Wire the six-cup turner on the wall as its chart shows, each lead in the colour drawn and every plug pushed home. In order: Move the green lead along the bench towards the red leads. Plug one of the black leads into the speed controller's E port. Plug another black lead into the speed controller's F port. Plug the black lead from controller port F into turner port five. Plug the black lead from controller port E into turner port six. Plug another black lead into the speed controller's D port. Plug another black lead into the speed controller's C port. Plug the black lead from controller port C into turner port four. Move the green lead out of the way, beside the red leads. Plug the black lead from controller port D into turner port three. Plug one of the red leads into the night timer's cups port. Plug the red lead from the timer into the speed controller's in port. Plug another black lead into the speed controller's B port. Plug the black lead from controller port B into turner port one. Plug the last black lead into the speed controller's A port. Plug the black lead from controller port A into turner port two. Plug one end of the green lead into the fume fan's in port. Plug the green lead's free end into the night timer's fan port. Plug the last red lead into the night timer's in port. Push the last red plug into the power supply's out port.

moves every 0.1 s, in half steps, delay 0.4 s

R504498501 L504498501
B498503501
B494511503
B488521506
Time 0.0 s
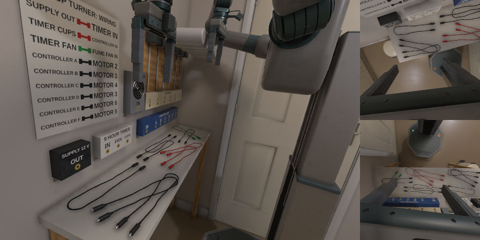C515 R539480460500600500454500411128e549429542 L482505369500600500546500589128e507410293

B482532509
B477541512
B473548514
B470553516
B468557516
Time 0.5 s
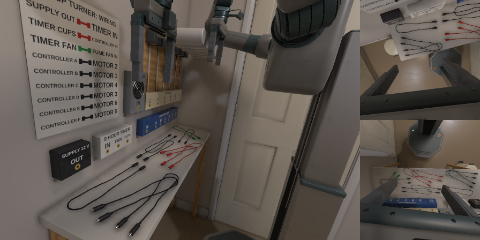C515 R539480451500600499456499410128e547429532 L483505360500600499544501590128e510410282

B467558517
B468556516
B470552516
B473547514
B477540512
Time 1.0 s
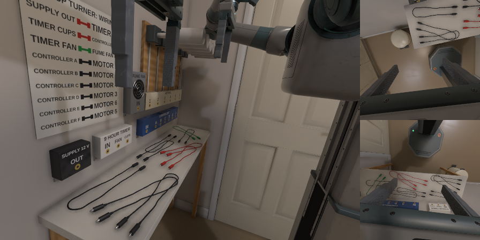C515 R539480416500600500460500408128e543429503 L487505322500600500540500592128e517411252

B482532509
B488522507
B494511503
hold
hold
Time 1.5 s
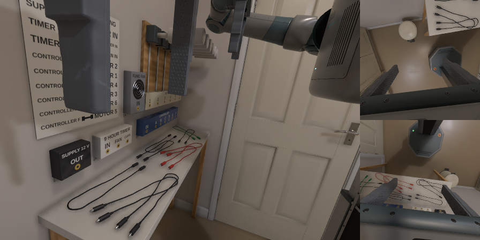C515 R540480383500600501465501406128e541429469 L494505286500600500535500594128e527410217

hold
hold
hold
hold
hold
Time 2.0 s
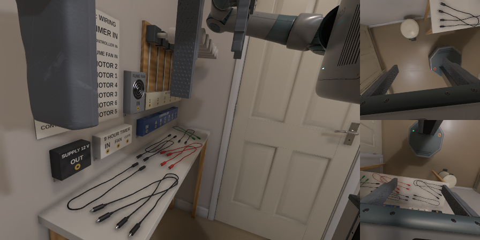C515 R540480380500600500466500406128e540429462 L495505282500600500534500594128e529410209

hold
hold
hold
hold
hold
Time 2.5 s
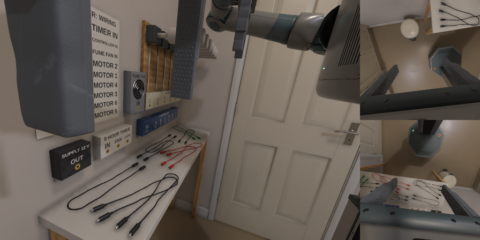C515 R541480377500600500466500406128e540429461 L495505281500600500534500594128e530410208

hold
R504500501
R503502503 L503496503
R502508505e501512503 Le499502504
R503512503e500516500 Le501508503
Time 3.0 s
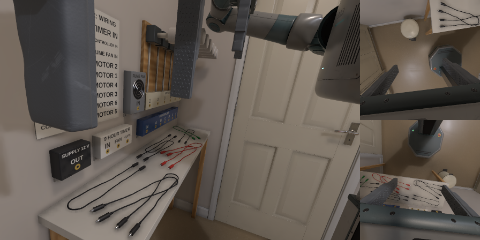C515 R541480378500600500466500406128e540429461 L495505281500600500534500594128e530410208

R504516501e500522500 Le504512501
R504518499e500524500 Le506514502
R504522499e500528500 Le506516502
R504528501e500532500 Le506518502
R503532503e499536502 Le508520503
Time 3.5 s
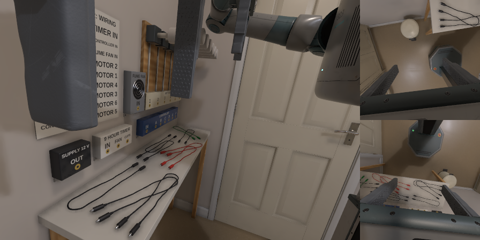C515 R540481378500600500466500406128e540430461 L495505281500600500534500594128e530411209

R503536503e499540502 Le508522503
R504540501e500544500 L504496501e509526503
R504542501e500548500 Le511528504
R504546501e500550500 Le511528504
R503500503500500500500
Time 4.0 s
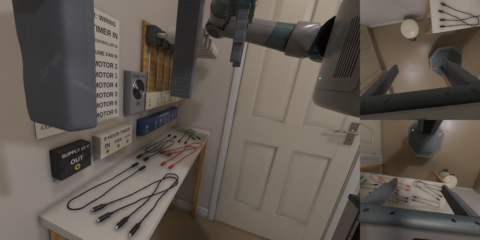C515 R540487378500600500466500406128e540435461 L495505281500600500534500594128e532415208

hold
L501522503
R499498502
hold
hold
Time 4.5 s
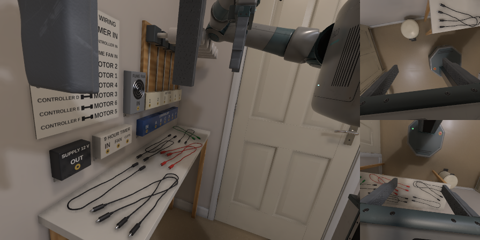C515 R541491378499600501466500406128e540440461 L495504281500600500534500594128e534417208

R502502501 L502502501
R502510501e500512500 L502508501e498514499
R502522501e500524500 L502520501e498526499
R504538501e500540500 L501534503e498538499
R506556502e497558501 L501546503e497548501
R501500504500500500500 L501498504e497500501
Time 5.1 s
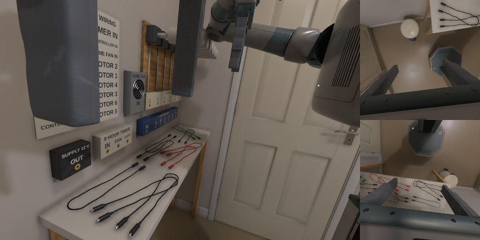C515 R540490378499600500466500406128e540440461 L495505281500600500534500594128e534417208

L501498503e497502501
Le500498500
hold
R502500501
R501500503500500500500e503492499
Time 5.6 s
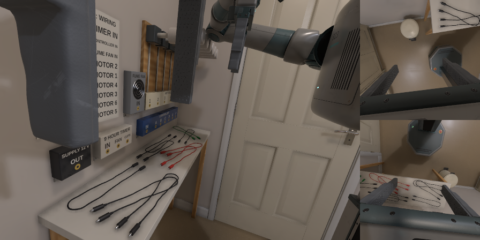C515 R540491378498600501466500406128e540440461 L495507281500600500534500594128e533419208

Re508482503
Re513470505
hold
hold
hold
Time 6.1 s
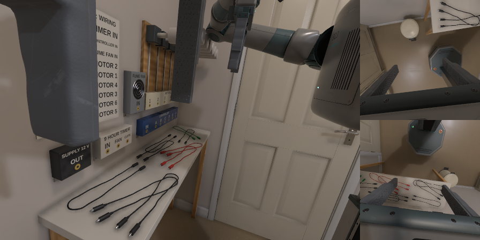C515 R540491379498600501466500406128e541439461 L495506281500600500534500594128e534419208

hold
hold
R501496503 L502496501
R504484501e500488500 L504484501e497484503
R504466501e500470500 L504466501e497468503
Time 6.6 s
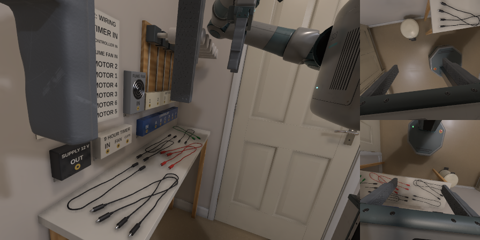C515 R540491379498600501466500406128e542435462 L495506281500600500534500594128e534419208

R506450500e500456500 L504450501e497452503
R506448502e498452499 L504448501e497448503
R504456501e497460501 L504456501e495454502
L504474501e495470502
hold
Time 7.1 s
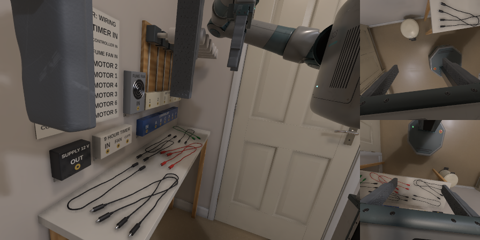C515 R539489379498600501465500406128e542433462 L495504281500600500534500594128e534417208

hold
hold
L504496501
hold
hold
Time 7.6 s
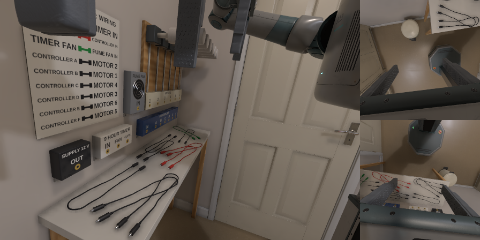C515 R540481379498600501465500406128e542426462 L495497281500600500534500594128e534410208

R508498518500500500460
R514498539500500500460 L501498504
R520498569500500500460 L500496506
R528498595500500500460 L500494511502500501500
R537498628500500500460 L501494515
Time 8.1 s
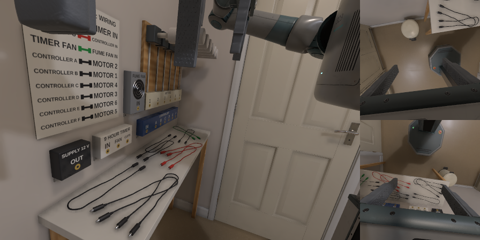C515 R540481379498600501466500406128e542426462 L495496281500600500534500594128e534409208

R544500651500500500481 L500494517504500501500
R548500668e662532636 L498492518504500499500
R548502670e680528626 L496492522504500499500
R542512662499502502500e684538608 L496490524504500499500
R529532644495506507500e674570590 L495492526504500499500
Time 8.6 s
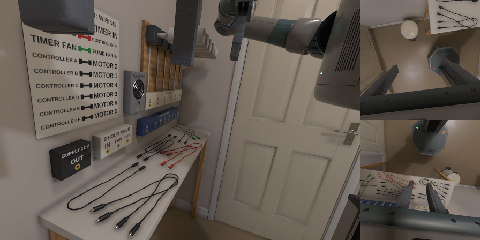C515 R544481396498600501466500406028e553428476 L494496283500600501534499594128e533409209

R499574610486514516500e661602572 L492490527506498500500
R467614580475522527500 L491490531506498500500
R437636563469528538500 L490490533508498501500
R418636562469530546500 L490490533508500501500
R403620576474532555500 L490488535508500501500
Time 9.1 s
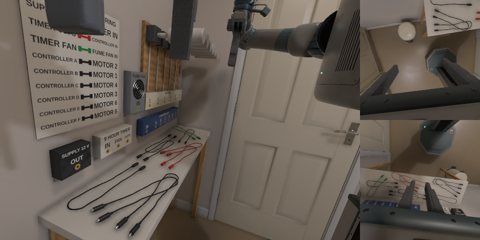C515 R551486431494600496463494407028e596442505 L493494288501600505534495594128e531406212

R392602593480532561500 L490486535508500501500
R388578613492530565500 L488486538509500499500
R388558630499526568500 L488486540509500499500
R392538642511520570500 L485488541509500499500
R401522647520514569500 L485488541510498501500
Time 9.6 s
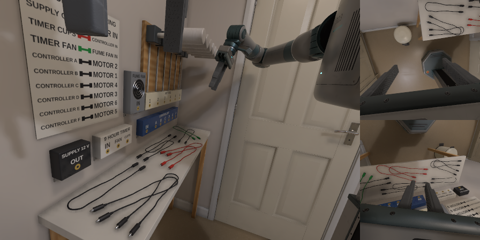C515 R537511444465592481452465419028e622459510 L491493295500600510533491594128e529405214

R418506636528508563500 L488486540510498501500
R434494621533502556500 L491486537508498501500
R448486598536496549500 L490486535509500499500
R458482581538492543500 L489488532508500501500
R465482564539488539500 L489490532508500501500
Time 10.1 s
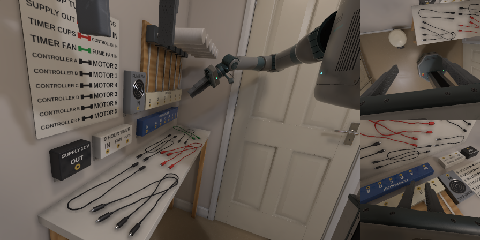C515 R514522473425566492461447425028e642464508 L487490303501599516533485593128e525402219

R472482549540486536500 L490490533508500501500
R478484539542482530500e499532496 L490488533508500501500
R484486528544480526500e500538494 L490488533509500499500
R488490517543480522500e503544492 L491488531509498499500
R492496506542480519500e507558487 L491488531
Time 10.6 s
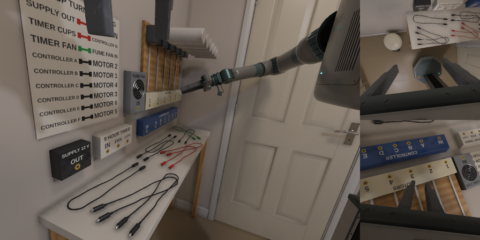C515 R503519492408538502481459411028e645468508 L485488311501598521532480592128e523400223

R494498500541478517500e510572483 L490488528506498500500
R498502495541476515500 L491488531508500501500
R501510492545474512500 L490490533508500501500
R505518487548472509500 L490488535508500501500
R510528483553466506500 L487486538508500501500
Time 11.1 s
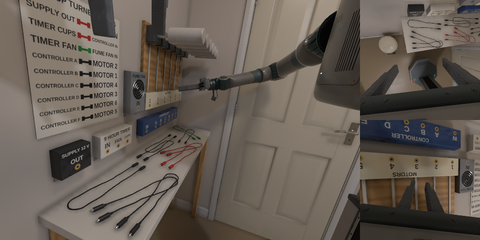C515 R500517497402522497500486401028e646476506 L482486318501596527532475591128e520399226

R514538478558462504500 L485484541511498500500
R520550473561460501500 L486484544511498500500
R523560472560458498500 L486484544511498500500
R528570474560458494500 L487484542511500500500
R535578479559458489500 L487486542511500500500
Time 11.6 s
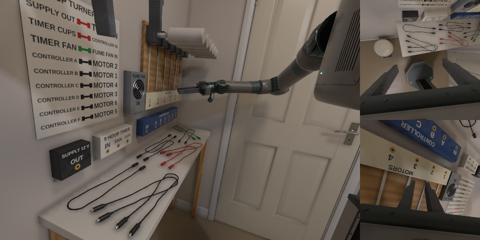C515 R500521495403519482522520405028e649497499 L480483326501595532532470590128e517398230

R540584489560458485500 L486486540510500501500
R546588497560460481500 L486486540510500501500
R551592512561460477500 L488486538510500501500
R556594522562462475500 L489486536509498499500
R559592536560464475500 L490486535509498499500
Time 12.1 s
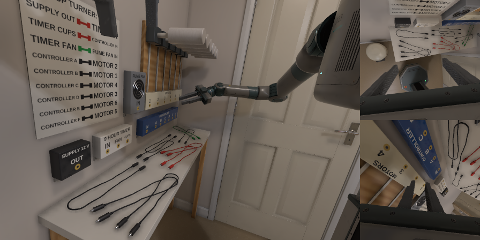C515 R506537490414537464551558437028e647506495 L476480336501592539531462587128e513398236

R562588547561466473500 L488486534509498499500
R565582561559468470500 L489486532508500501500
R567576573562468469500 L490488528508500501500
R569566586563470467500 L492490527508500501500
R569558599563474467500 L494490523
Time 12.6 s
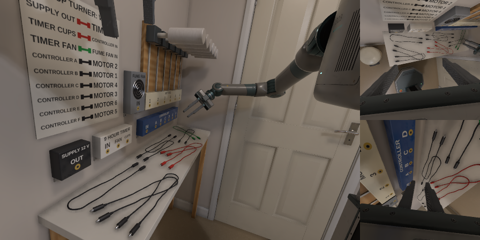C515 R516555494431563464572566478028e645501498 L473478344501590544530458585128e511398239

R567544609563476467500 L493490521506500500500
R565532616565478468500 L493490519506500500500
R564516625565478468500 L494492517
R559502627564480470500 L497494514504500499500
R549492613556484473500 L498494512
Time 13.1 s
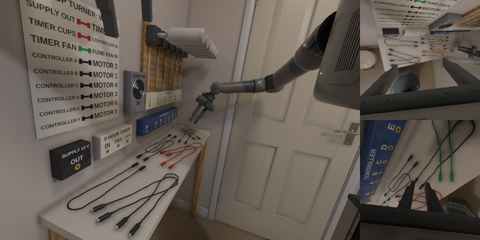C515 R529571511454588486585548522028e642494501 L471476350501587549530453583128e508398242

R539486594546488478500 L497494508
R528484570536492483500 L498496506502498501500
R519484549526494488500
R512490526
R505492510 L501498496502500501500
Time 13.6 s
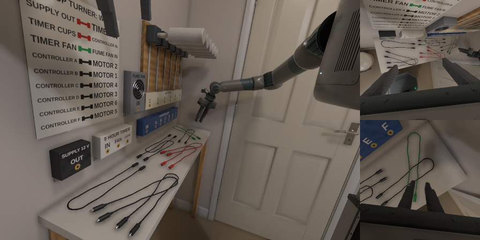C515 R541574537473594521586514549028e640490503 L470474354501586551530451582128e507398244

R502496501504500499500
R501496498
hold
hold
hold
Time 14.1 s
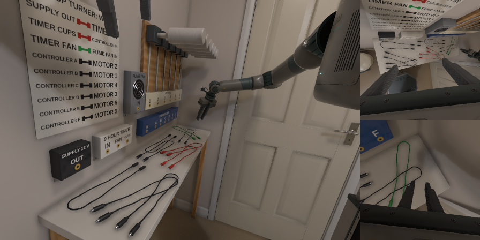C515 R545572545479592533585500553028e640489504 L469474355500585552529450582128e507398245

L503498497
R502494494 L504496495
L505496493
hold
hold
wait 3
